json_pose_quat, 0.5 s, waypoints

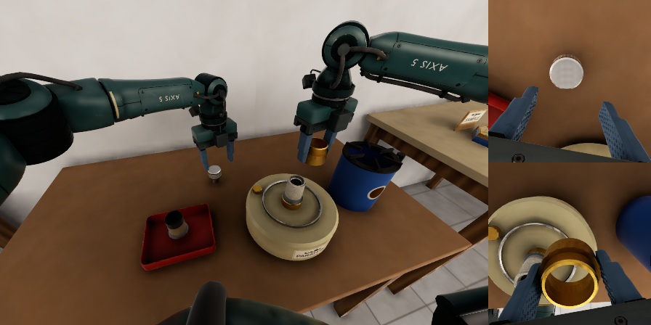R 429 -223 192, 1 -1 -100, 29 -96 1, 57. L 549 -1 97, 0 0 -100, 40 -92 0, 69. Base. Head -9 39. Camera 114 -13 440, 77 -12 -63, -15 -99 0
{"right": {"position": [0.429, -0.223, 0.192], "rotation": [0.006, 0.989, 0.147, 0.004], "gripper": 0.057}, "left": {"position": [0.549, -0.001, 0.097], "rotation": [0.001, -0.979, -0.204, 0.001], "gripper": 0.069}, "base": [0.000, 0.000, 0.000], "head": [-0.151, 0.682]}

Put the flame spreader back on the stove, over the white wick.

{"right": {"position": [0.381, -0.171, 0.184], "rotation": [0.004, 0.965, 0.261, 0.003], "gripper": 0.047}, "left": {"position": [0.565, 0.015, 0.085], "rotation": [0.002, -0.979, -0.204, -0.001]}}
